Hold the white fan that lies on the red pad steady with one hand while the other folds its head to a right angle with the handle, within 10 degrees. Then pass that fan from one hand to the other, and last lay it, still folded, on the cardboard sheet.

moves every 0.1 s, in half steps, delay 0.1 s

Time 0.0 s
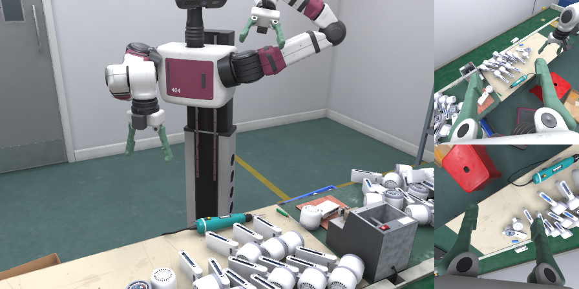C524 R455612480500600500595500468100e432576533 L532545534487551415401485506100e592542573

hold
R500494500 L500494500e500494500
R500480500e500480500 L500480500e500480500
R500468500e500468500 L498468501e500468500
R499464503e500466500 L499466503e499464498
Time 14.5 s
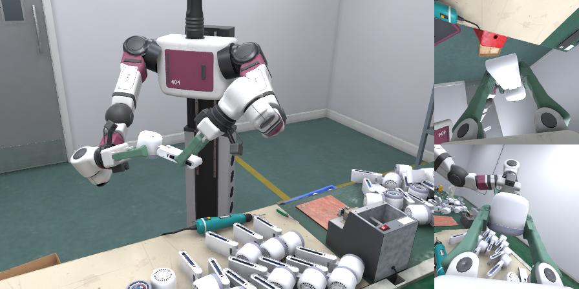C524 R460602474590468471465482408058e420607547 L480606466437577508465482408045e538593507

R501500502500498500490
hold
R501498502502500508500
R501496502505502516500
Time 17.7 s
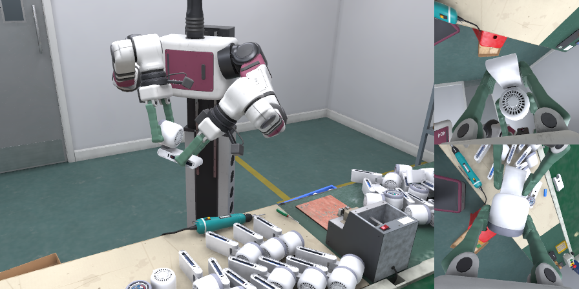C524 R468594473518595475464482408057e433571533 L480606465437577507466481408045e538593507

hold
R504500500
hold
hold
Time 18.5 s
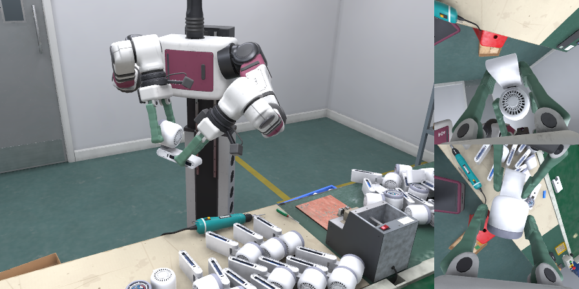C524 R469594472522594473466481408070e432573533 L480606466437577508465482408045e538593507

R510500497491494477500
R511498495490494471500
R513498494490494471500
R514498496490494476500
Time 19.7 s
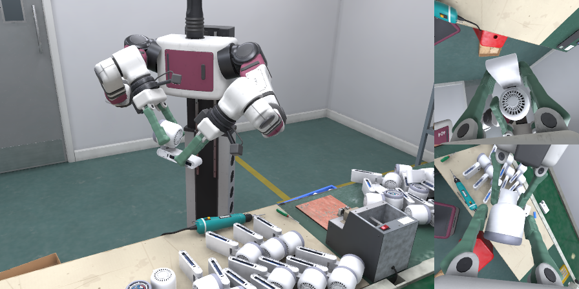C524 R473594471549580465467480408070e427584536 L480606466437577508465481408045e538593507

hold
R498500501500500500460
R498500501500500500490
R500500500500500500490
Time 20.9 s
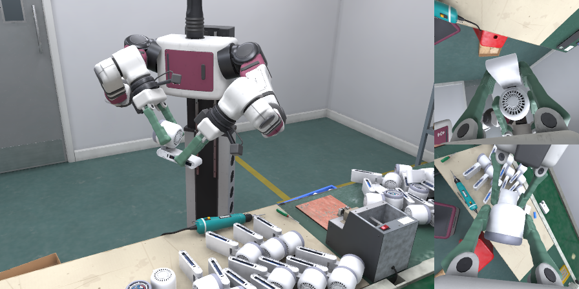C524 R473594471549580465467481408059e427583536 L480606465437578508466482408045e538593507

hold
hold
L501500502
hold
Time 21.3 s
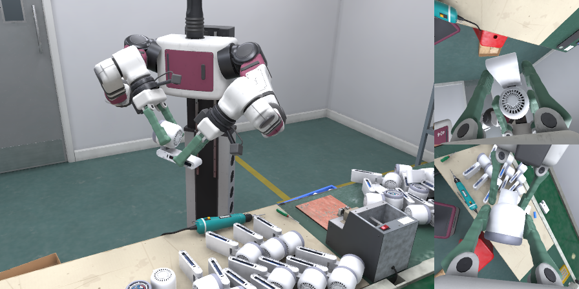C524 R473594470549580465467481408059e427584536 L480605465437577508466482408066e538593507

hold
hold
hold
R499498503 L503496501
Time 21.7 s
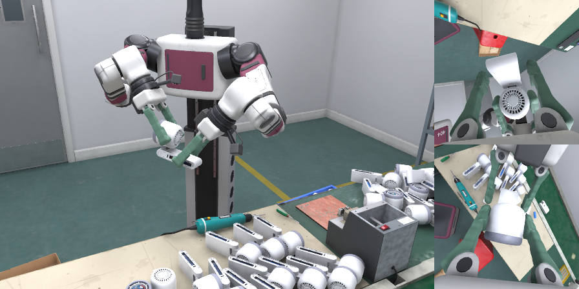C524 R473594471549580465467480408059e427584536 L480606465437577508466482408074e538593507

L509488499
R497506495499504498500 L522476498
R491520485500512496500 L539464495
R480536475499520491500 L559462490
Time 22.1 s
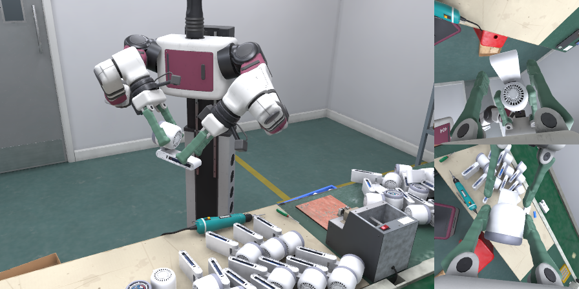C524 R472596469549579463463481409059e426585536 L485601465437577508466482408074e541589506

R469552465500528488500 L578468485
R462564460501532486500 L577480484
R459570459501534486500 L562494486
R454574463499536487500 L539502490
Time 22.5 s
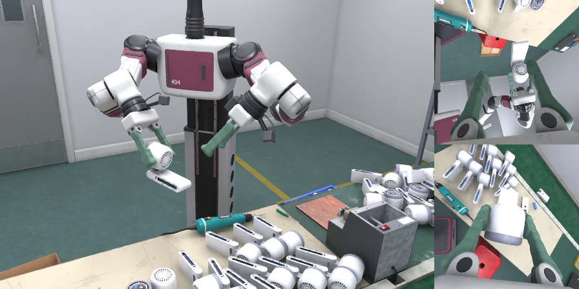C524 R464610461547575453441486420059e423593539 L501596461437577508466482408074e549583506

R449578466499536487500 L517504497
R446582472499536487500
R443586479500536488500
R444590485499536491500
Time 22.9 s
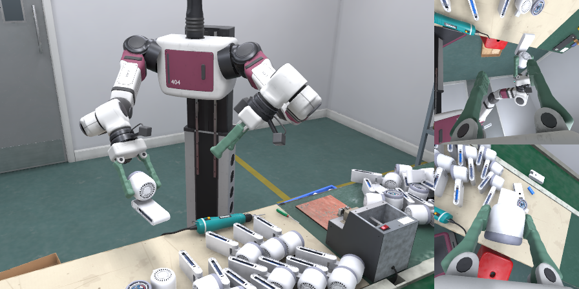C524 R454625455541571442423492436059e421600543 L503597461437577508466482408074e550583507

R444590489498534492500
R446590496498532492500
R450590502498528492500
R456582505497524495500
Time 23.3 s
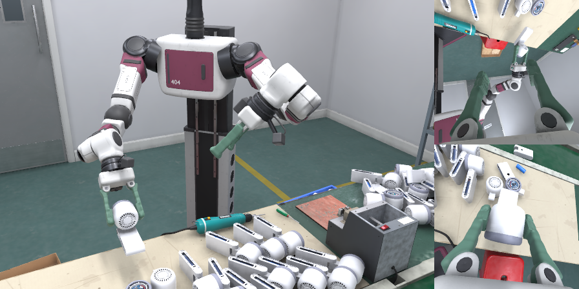C524 R441648453529568432409498459059e418610550 L503597461437577508466482408074e550583507

R465566507499518498500
R478550506500512500500
R489534505500506500500
R495518503500504500500
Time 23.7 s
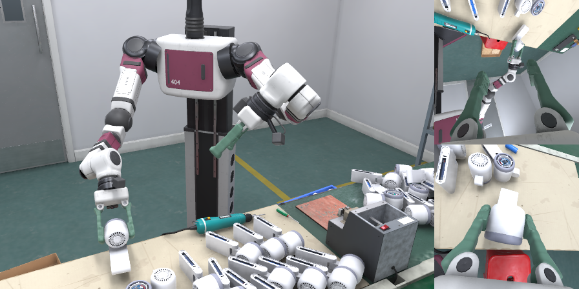C524 R436660454523567429405499468059e418613552 L503597461437577508466482408074e550583507

R498506501
R501500502
hold
hold
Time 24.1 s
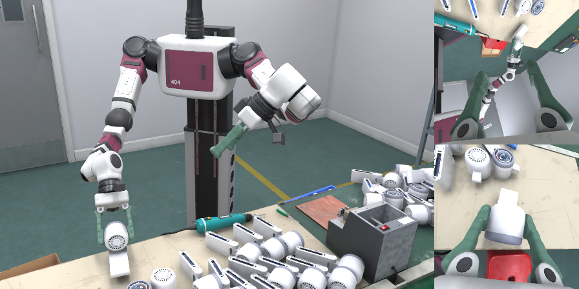C524 R436661455522567429405499469059e418613553 L503597461437577508466482408074e550583507

R502506499500498500500
R501512497
R501516497
R501518497502498499500
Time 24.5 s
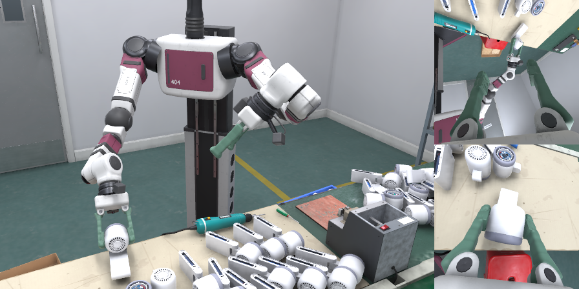C524 R436663454523567430405499468059e418611551 L503597461437577508466482408074e550583507

R502516499
R501514497
R501512497
R500508500501500502500
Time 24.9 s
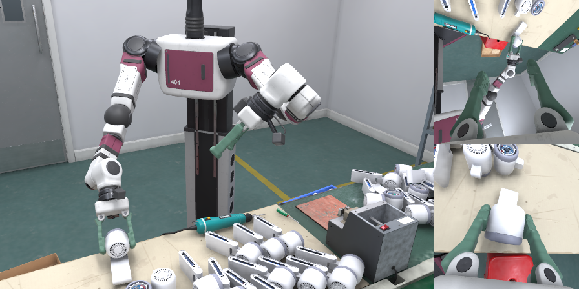C524 R436666454524568430406500467059e419608548 L503597461437577508466482408074e550583507

hold
hold
hold
R501504502502500499523
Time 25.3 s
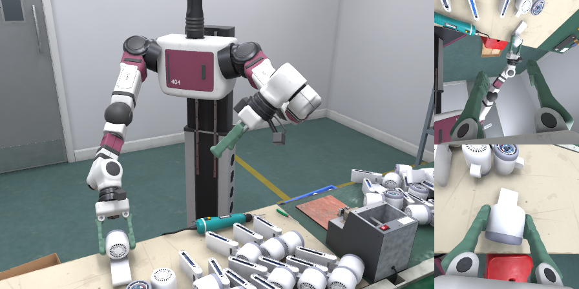C524 R436666453524568430406499467059e420606547 L503597461437577508466482408074e550583507

hold
hold
hold
R500500500
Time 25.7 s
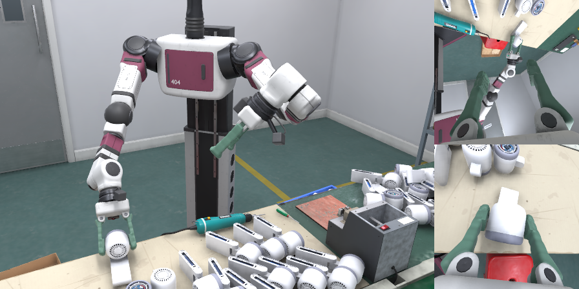C524 R436667453524568431405500467071e420605546 L503597461437577508466482408074e550583507

hold
hold
hold
R500494500
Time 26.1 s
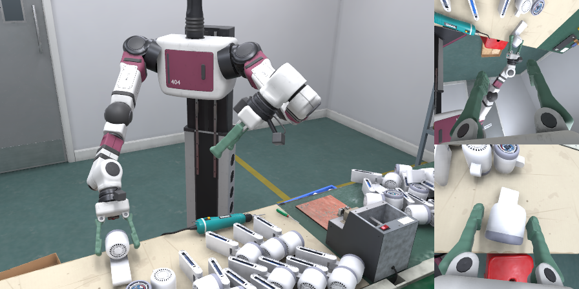C524 R436667454524568431405500467082e420605546 L503597461437577508466482408074e550583507

R501486502
R497474507
R494458513
R492438517
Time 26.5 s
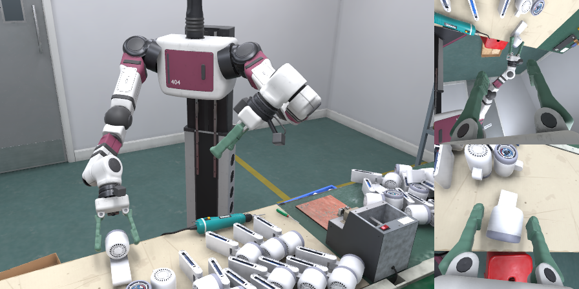C524 R436661455524568431405499467082e418612552 L503597461437577508466482408074e550583507

R492422521
R495414522
R494414520
R494424518
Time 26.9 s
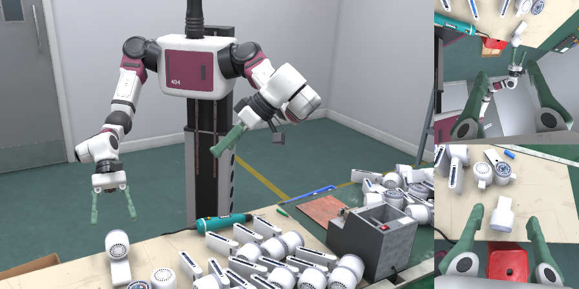C524 R434643459523568430405499468082e416617557 L503597461437577508466482408074e550583507

R497442514
R500462507
hold
R500496500
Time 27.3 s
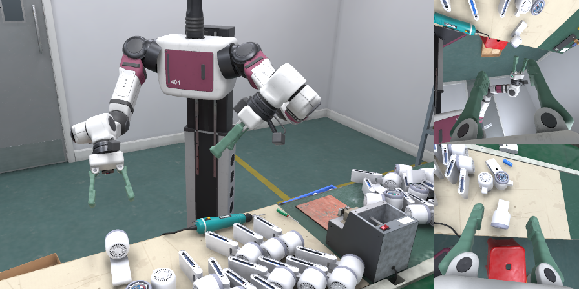C524 R434635461524568430405500468082e414616556 L503597461437577508466482408074e550583507

hold
hold
hold
hold
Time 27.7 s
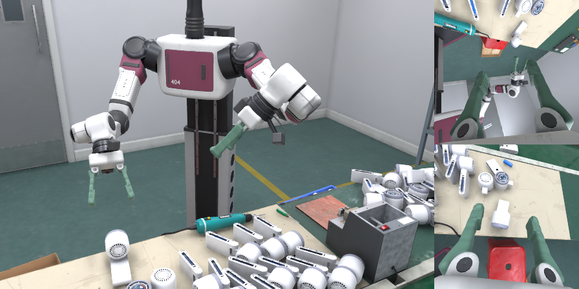C524 R433635461524568431405500467082e414616556 L503597461437577508466482408074e550583507

hold
hold
hold
hold
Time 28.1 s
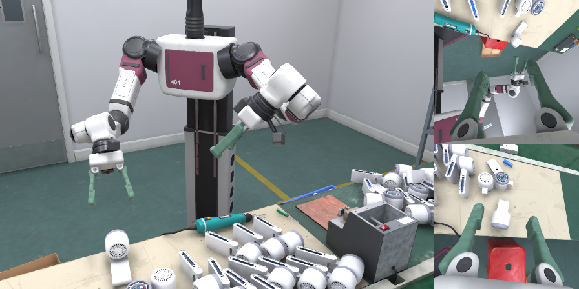C524 R433635461524568431406500467082e414616556 L503597461437577508466482408074e550583507

hold
hold
hold
hold
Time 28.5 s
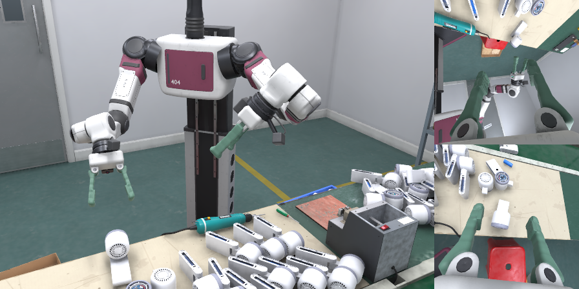C524 R433635461524568431406500467082e414616556 L503597461437577508466482408074e550583507

hold
hold
hold
hold
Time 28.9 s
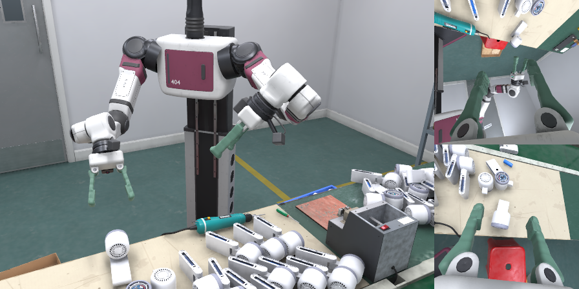C524 R433635461524568431406500467082e414616556 L503597461437577508466482408074e550583507

done
